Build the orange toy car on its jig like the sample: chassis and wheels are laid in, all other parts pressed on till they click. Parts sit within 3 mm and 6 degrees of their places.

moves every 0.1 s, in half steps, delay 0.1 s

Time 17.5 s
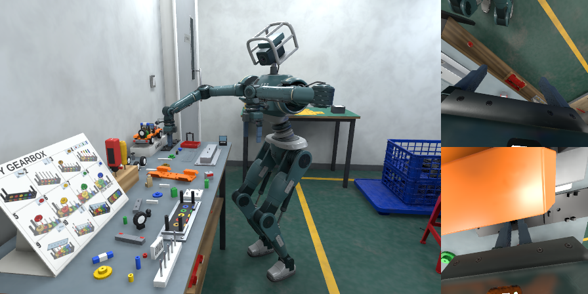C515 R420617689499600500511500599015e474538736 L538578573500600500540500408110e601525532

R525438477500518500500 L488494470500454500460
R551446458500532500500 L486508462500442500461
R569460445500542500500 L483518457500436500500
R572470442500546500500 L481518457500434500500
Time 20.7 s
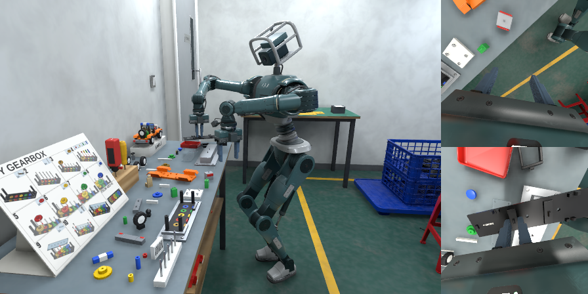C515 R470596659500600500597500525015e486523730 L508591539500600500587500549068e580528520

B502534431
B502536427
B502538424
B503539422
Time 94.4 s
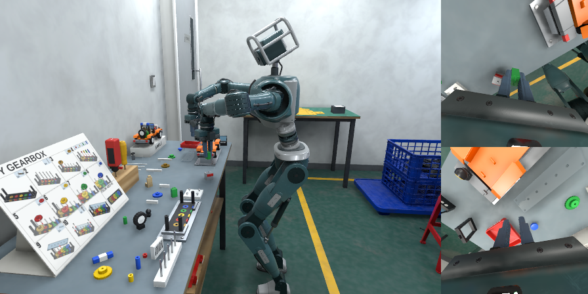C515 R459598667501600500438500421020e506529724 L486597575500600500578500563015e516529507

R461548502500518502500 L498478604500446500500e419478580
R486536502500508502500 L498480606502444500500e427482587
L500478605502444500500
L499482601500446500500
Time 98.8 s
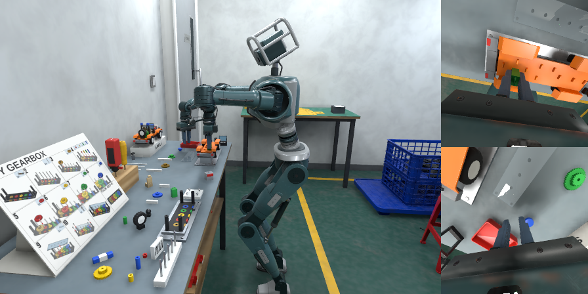C515 R450607667500600500426500432020e502535718 L486601618499600500510500599015e486527546

hold
L500506500500500500514
hold
hold
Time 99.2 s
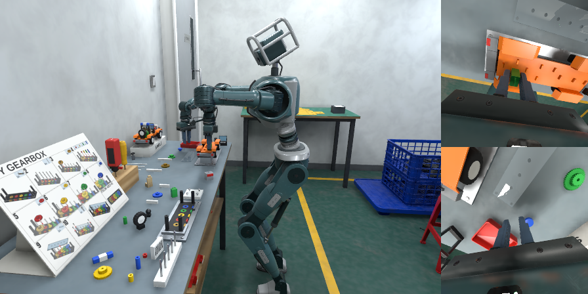C515 R450607667500600500426500432020e502535718 L486602618499600500510500599025e486527546

hold
R498500500 L500496500
R487498499500506500500 L500474500
R475496500500512500522 L500446498
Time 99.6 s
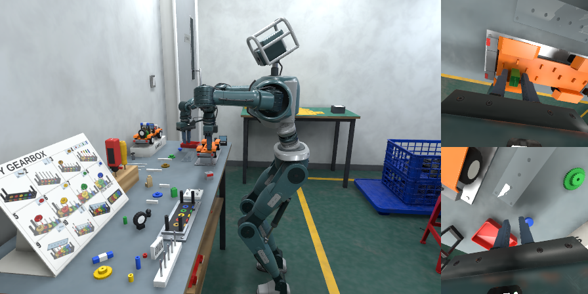C515 R449607667500600500426500433020e502535718 L486601618499600500510500599029e486527546

R459506500500520500500 L500422492500504500500
R451518500500524500500 L499420480500510500521
R461522500500520500500 L499452447500524500500
R477518500500510502500 L503496415500538500500
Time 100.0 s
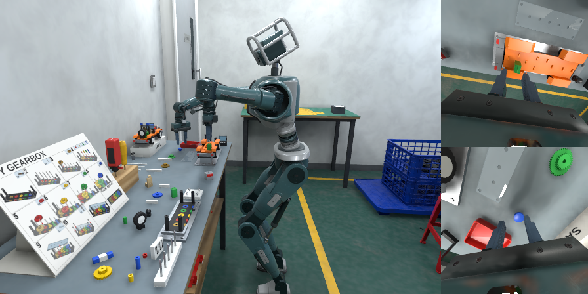C515 R441609667500600500417500444042e500537712 L486586615498600500516500599037e488520542

R490510501500504502500 L503522400500546500500
L504528396500548498500e560520404
L503530400500546498500e565518415
L502530402500546500500
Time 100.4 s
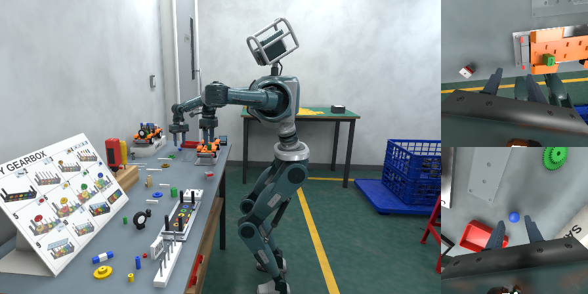C515 R439611667500600500415500447042e499539709 L487590594499600500547500588050e499523523

L502534402500546500500
L501534401498546500500
L503536400498544500500
L502536402500544500500
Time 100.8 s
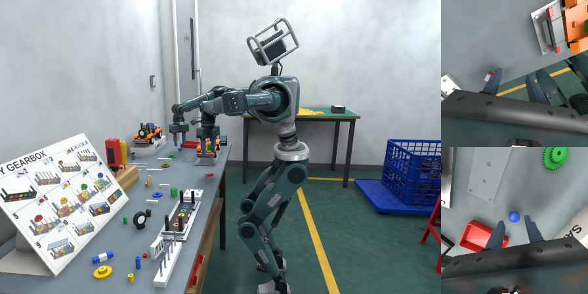C515 R439611667500600500415500447042e499539709 L487596576499600500570500571050e515528507

L502540411500542500500
L503542421498536500500
L502540450498524500500
L500534477
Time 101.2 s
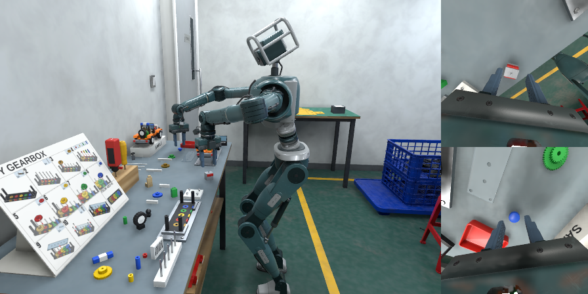C515 R439611667500600500415500447042e499539709 L488604557500600500588500548050e532533498

L499520496
L500508500500502500500
hold
hold
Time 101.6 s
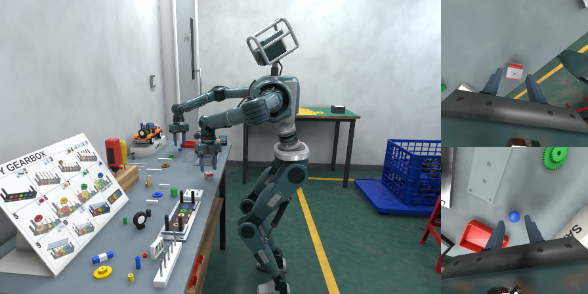C515 R439611667500600500415500447042e499539709 L488609554500600500590500543050e533534498

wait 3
R501514498 L500512500500498500500
R501528498 L500524500
R502532500 L501528498500498500500
R500524500500500500460 L500524500
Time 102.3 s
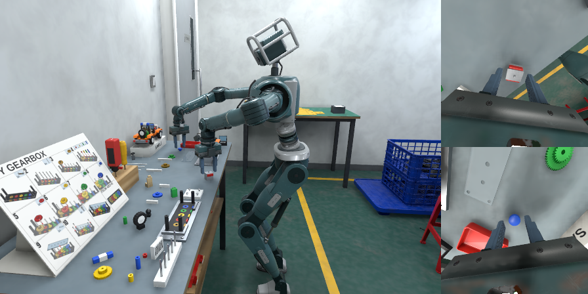C515 R439615667500600500416500446042e499540709 L488612554500600500590500544050e533534498

R500512500500500500460 L500520500
R500504500500500500461 L500516500
L500508500e494494500
R500500500
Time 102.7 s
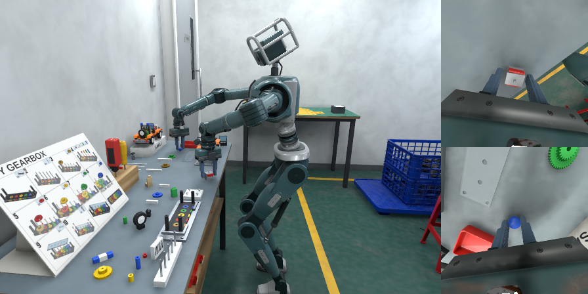C515 R439617667500600500416500446024e499542708 L488616554500600500590500545050e532535498

L500500500
L502502500500500500460
L500500500500500500460
L500500500500500500460
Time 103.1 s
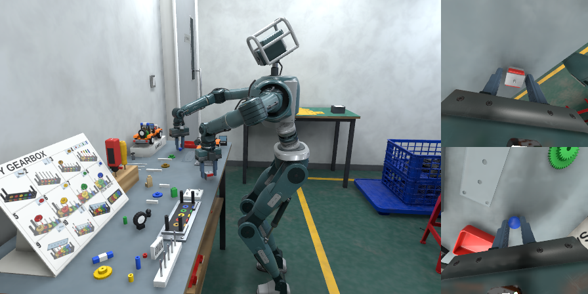C515 R439617667500600500415500447024e499542708 L488616554499600500590501545045e531534499

L500500500500500500460
hold
hold
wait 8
R501474506 L499474504500498500500
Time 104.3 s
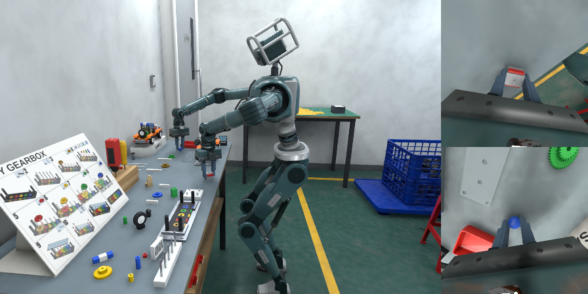C515 R439617667500600500416500447024e499542708 L488616554499600500590501545033e531534499

R502446514 L499448511500496500500
R504426538 L499432537500490500500
R507424560 L500434566500482500500
R507426575 L498444589498474499500
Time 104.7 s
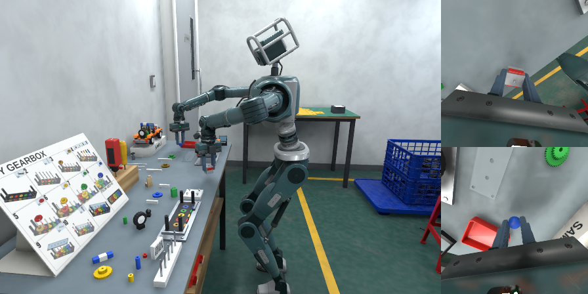C515 R440608671499600500416499446024e500537713 L488607557499600500588501548033e531533499

R509436574 L499456599500472498500
R506462554 L499462601500470500500e410472560
R505488534 L500462603500470500500e412468568
R502500516 L498464604500468500500e415470579
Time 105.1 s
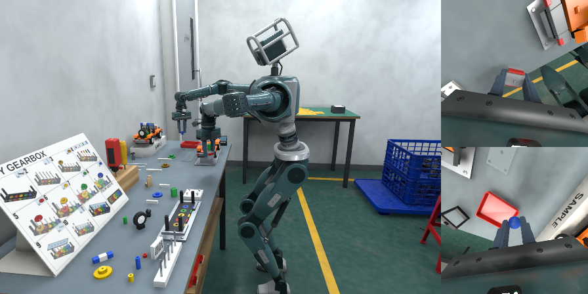C515 R441595685499600500416499446024e505530724 L487597577499600499577501564033e514528509

L498468604502468500500e424476583
L500470603502468500500e432480590
L500472605502470500500e439478594
L499478608500468500500e445478601
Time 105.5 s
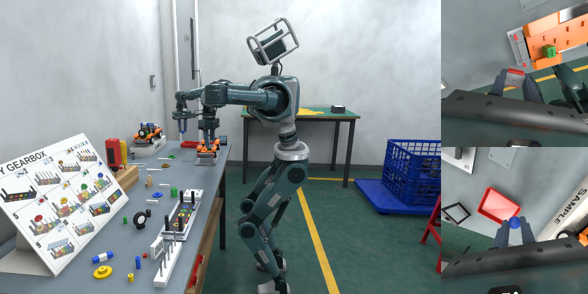C515 R442595687500600500416500446024e506530725 L487590599500600499560501580033e497523526

L497484608500468500500
L497492610500468500500
L499500610502468501500
L499508608502468501500
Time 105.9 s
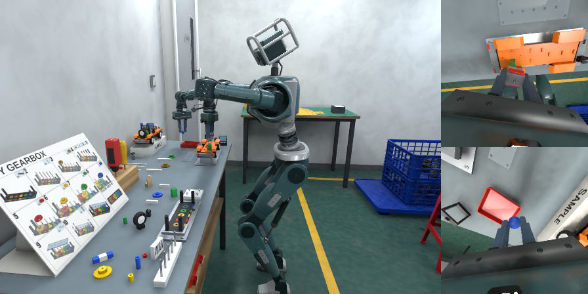C515 R442595687500600500416500446024e506530725 L487586622500600499540501592033e486519549

L498516606500468502500
L499526599500470500500
L499532587500474500500
L500536556502484501500
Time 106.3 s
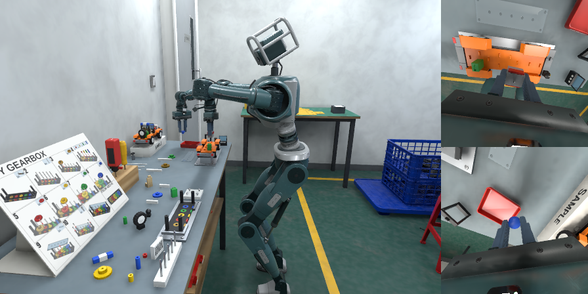C515 R442595687500600500416500446024e506530725 L487589645500600499518501598033e483521571

L500536523502494501500
L499522504
L498508500
hold
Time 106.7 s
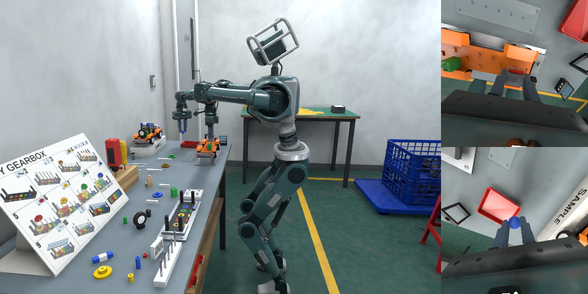C515 R442595687500600500416500446024e506530725 L486596652500600500511500599033e483525579

hold
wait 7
L498510500498498500500
L498518500
L499518502
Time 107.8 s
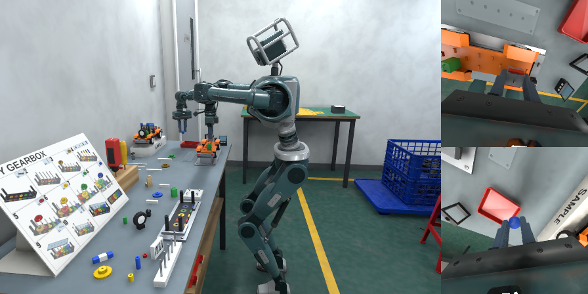C515 R442595687500600500416500446024e506530725 L486596652499600500511500599033e483526579

L500512502
L500510500
L500508500
L500506500
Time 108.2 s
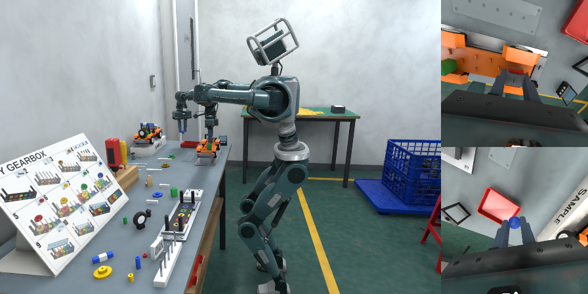C515 R442595687500600500416500446024e506530725 L486599653499600499510501599033e482527580

L500506500
L500506500
L500506500
hold
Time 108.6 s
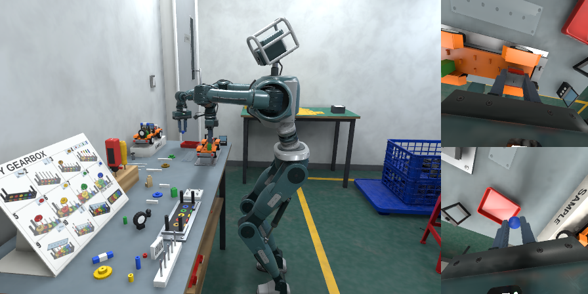C515 R442595687500600500416500446024e506530725 L486600653499600500510500599033e482528580

hold
L500510498
L500518498
L500526498
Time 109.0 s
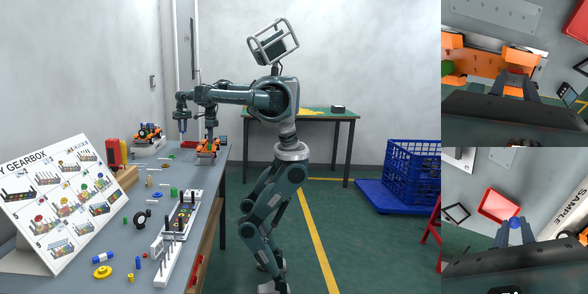C515 R442595687500600500416500446024e506530725 L486601653499600500510500599033e482528580

L500532498
L500534498
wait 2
L500532498
R496502501 L500520498
L500508498
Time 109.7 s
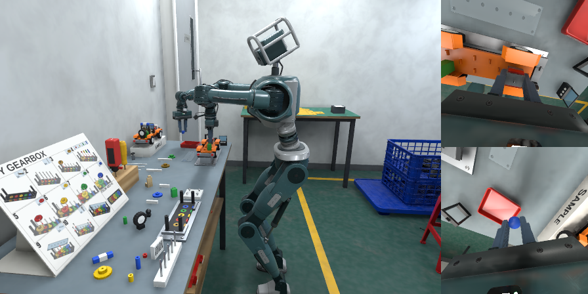C515 R442595687499600500416499446024e506530725 L486601653499600500510500599033e482528580

L500506498
hold
hold
hold
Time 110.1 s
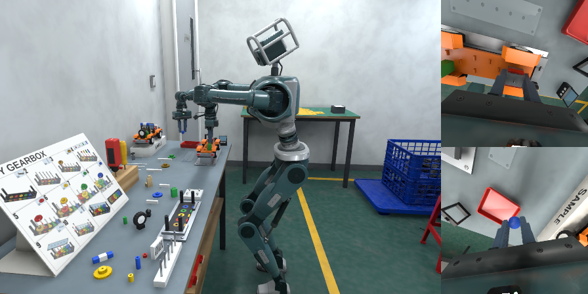C515 R442595687500600500416500446024e506530725 L486601653499600500510500599033e482528580

L500506500498500499514
hold
hold
hold
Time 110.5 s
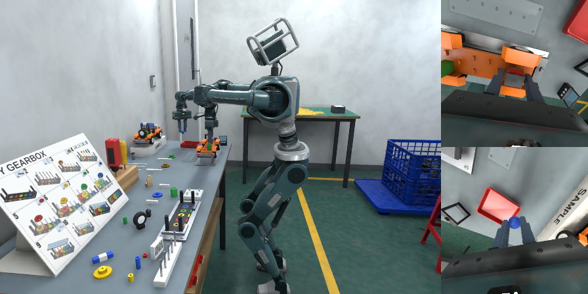C515 R441595687500600500416500446024e506530725 L486601653500600499510501599046e482529580

L501494498
L500470498e501476498
L498440499500500500477
L494416491500498500500
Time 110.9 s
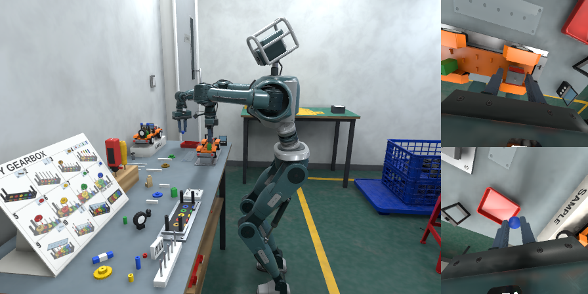C515 R441595687500600500416500446024e506530725 L486597652499600499510501599046e483527580

R502498500 L488414476500496500500
R505478497500498500500 L472446445500488500500
R514458488500492500500 L456490416500482500500
R539460467502478500500 L450514401500480500500
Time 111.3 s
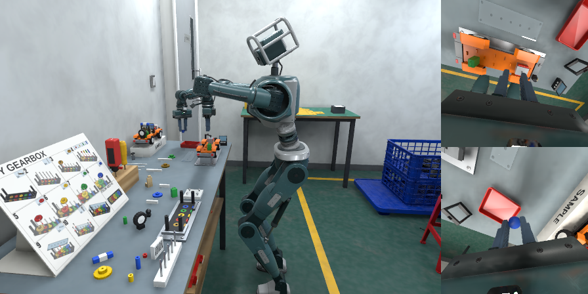C515 R442592687499600500416499446024e506529725 L482583644499600499504501600024e483518573

R566474450502462500500 L450516399500480500500
R580486440500454500500 L450516399500478500500
R583492438500452498500 L448516400500478500500
R583498438500454498500e505488505 L448516402500480500500
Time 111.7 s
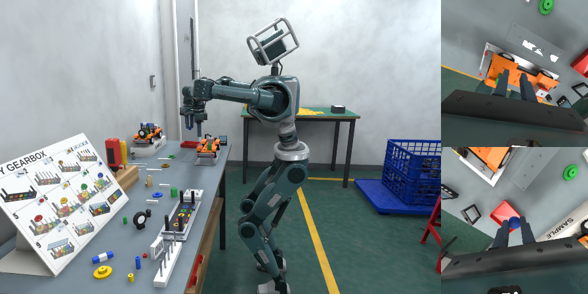C515 R456587676499600500434500425024e509525729 L471587623500600500488500599024e485520553

R583498438500454498500 L448514402498480500500
R585496437500452498500 L448514400498478500500
R583496436500452498500 L448514402500478500500e530506439
R577498439500456498500 L448516400500478500500e529508445
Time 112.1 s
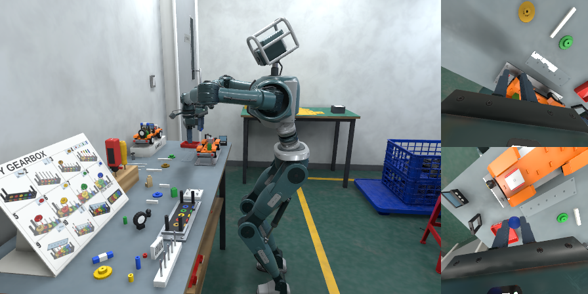C515 R472586664499600501460500409024e509523729 L462589604500600499475500597024e491523537

R571500445500460500500 L448514400500478500500e529508451
R548510463498472500500 L450516399498480500500
R526518481498486499500 L448514400499480502500
R511516495500494498500 L448514400498478500500
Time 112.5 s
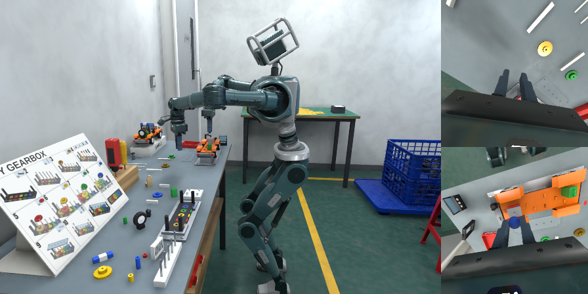C515 R486587653499600500488500401024e507522725 L449593580500600500459500591024e497525526

L448514402500478500500
L448516402500478500500
R498500500 L448514400499480502500
L448514402499480502500
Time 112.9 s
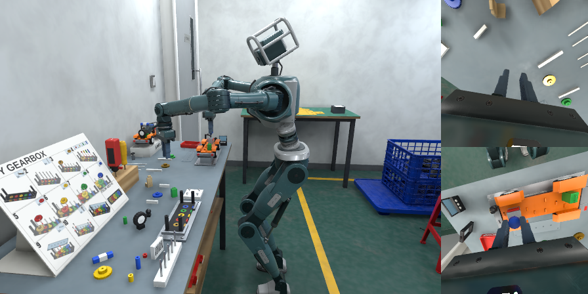C515 R487588653500600500489500401024e506523724 L439596559500600500445500583024e501528520

L448514402498478500500
L451516405498480500500e487506514
L455520414500482500500e488508518
L468526440500488502500e485520514
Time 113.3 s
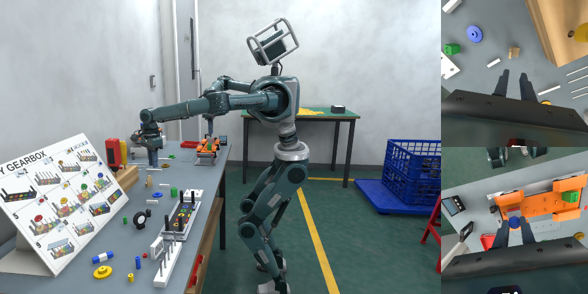C515 R487588653500600500489500401024e506523724 L428599539500600499433501574024e500530521

L485532473499494502500e490522509
L494522493e495510503
hold
L498500500500500500500
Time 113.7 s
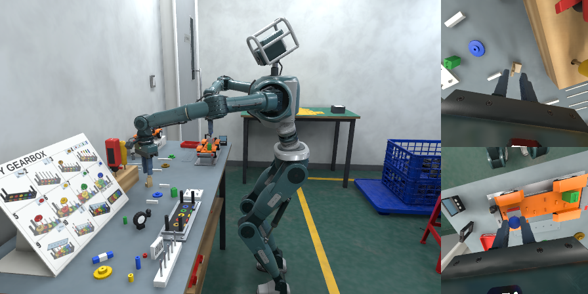C515 R487589653500600500489500401024e506523724 L425604533500600499430500571024e498534523

hold
hold
hold
hold
R500510500 L506516499
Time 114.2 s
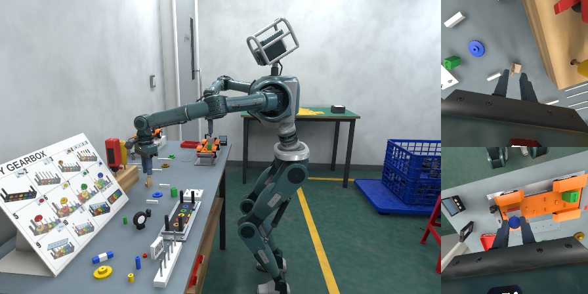C515 R487588653500600500489500401024e506523724 L425604533500600499430500571024e498534524

R498518500500500498500 L510532499
R498518500 L508538498
R500514500 L504536499
R502510500 L500528500
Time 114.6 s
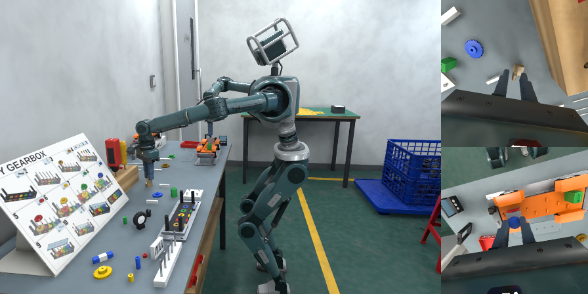C515 R487591653500600500489500401024e506525724 L426609533500600499430500571024e498536523

R502508500 L500522500500500500476
R500506500 L500510500
R500506500 L500504502
R500506500
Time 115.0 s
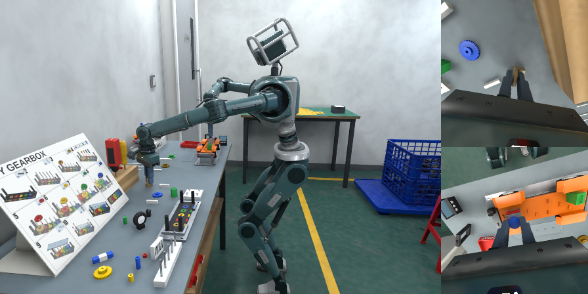C515 R487593653500600500489500401024e506526724 L426614533500600499430500571008e498538524

R500506500
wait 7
R500512500
R500520500
R500528500
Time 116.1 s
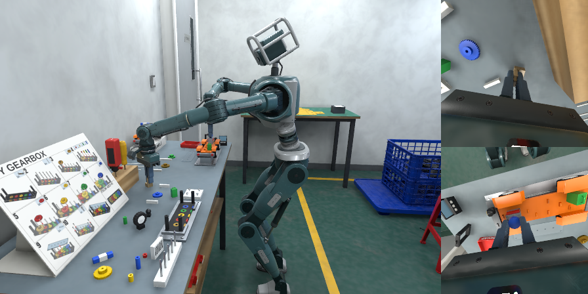C515 R487593653500600500489500401024e506526724 L426614533500600499430500571007e498538524

R500534500
R500534500
hold
hold
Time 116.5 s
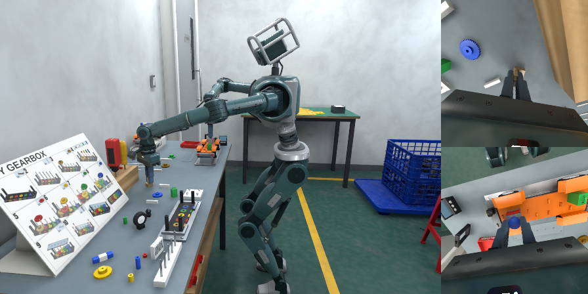C515 R487594653500600500489500401024e506527724 L427614533499600499430500571007e498538524

R500528500
R500516500
R500504500
R500502500
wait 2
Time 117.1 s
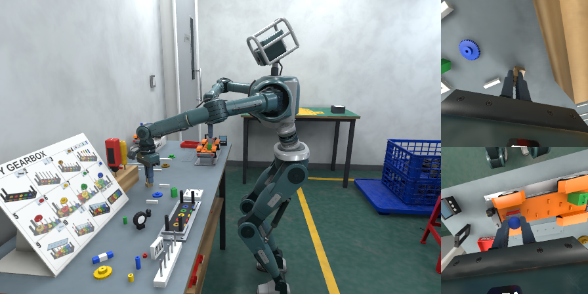C515 R487594653500600500489500401024e506527724 L426614533500600499430500571007e498538524

R500496500
R500492500
R500492500
hold
hold
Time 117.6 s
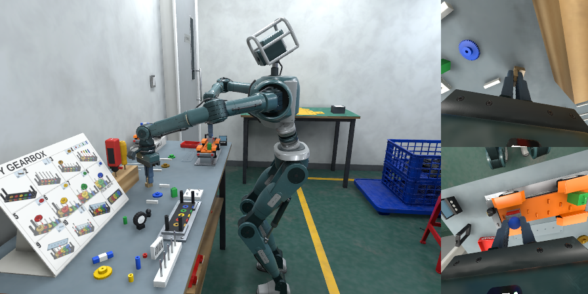C515 R487593653501600500489500401024e506526724 L426614533500600499430500571007e498538524

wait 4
R500502500
R500506500
R500508500
R500508500
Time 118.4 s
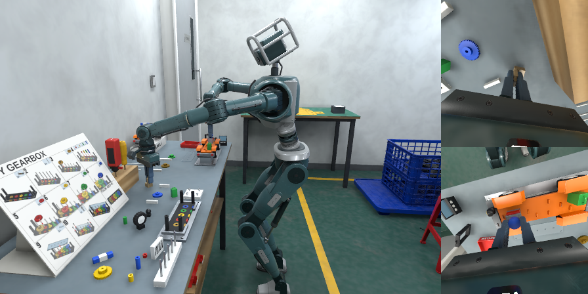C515 R487594653500600500489500401024e506527724 L426614533500600499430500571007e498538524

hold
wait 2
R500504500500500498515
hold
hold
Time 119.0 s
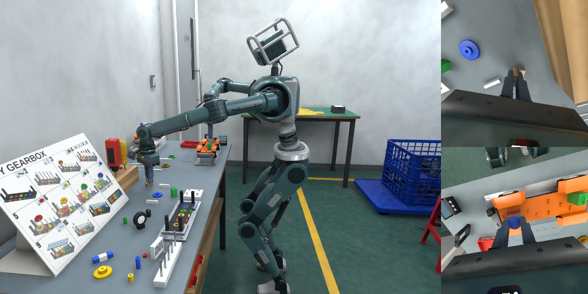C515 R487594653500600500489500401027e506527724 L426614533500600499430500571007e498538524

hold
R502486500 L500486502500502500500
R500462502500498500500 L503462505
R506454515500486502529 L516444523500506500500
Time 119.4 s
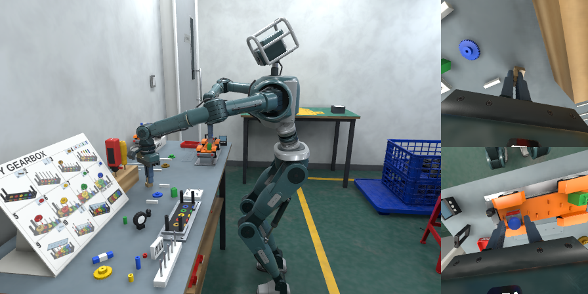C515 R487594653501600500489500401039e506527724 L426613533500600499430500572007e498537524

R513466536500464500500e525478535 L534442551502514500500
R522488552500448500500 L548452576502520500500
R524504560500440500500 L557464587500522498500
R524514562500438500500 L560472590500524498500
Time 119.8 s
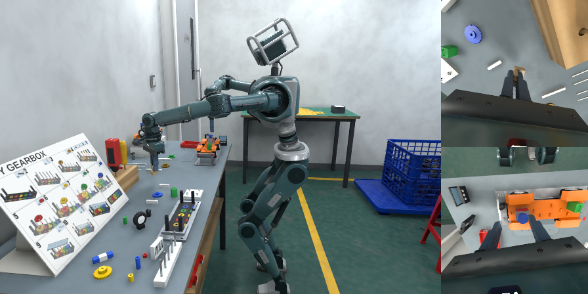C515 R489587659500600500512500401062e511523731 L433602542499600500437500578007e502531519

R524516562500438500500 L558476590502524500500
R524516562500438500500 L561476592502524500500e499482502
R524516560500440500500 L558476590500524500500e492478510
R524516562500438500500 L559476592500524498500
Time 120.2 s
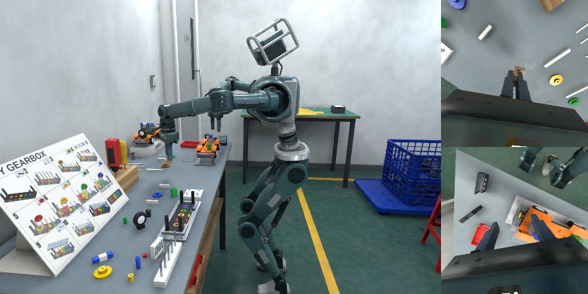C515 R494590672500600500554500416068e521526742 L445596561499600499451500587007e504528517

R526516561500438500500 L561478592501524498500
R524514560500438500500 L558476590502524500500
R524516560500438500500 L558476590502524500500
R523518558502440500500 L558476590500524498500
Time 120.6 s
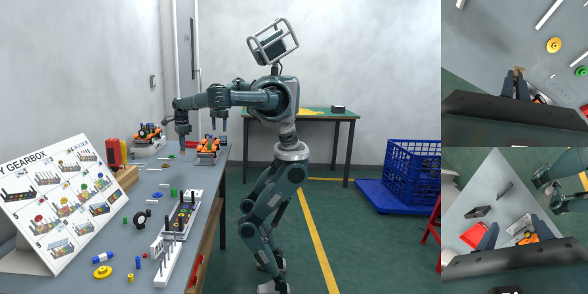C515 R499593685500600499585500447068e534529752 L457591581499600499467500595007e501524521

R523522556502444500500 L560476590500524498500e470480545
R517526543500456500500 L560478590500524500500e470478551
R510530522500476500500 L558480590502524500500e469480557
R502526508500490500500 L558488590502524500500
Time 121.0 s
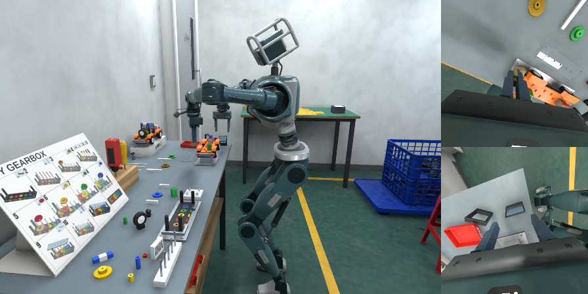C515 R504597696500600500598500481068e546531758 L468587598499600499482501598007e494521530

R499514502 L558498590502524500500
L558508590500524500500
L555516585500522500500
L543526563500516498500
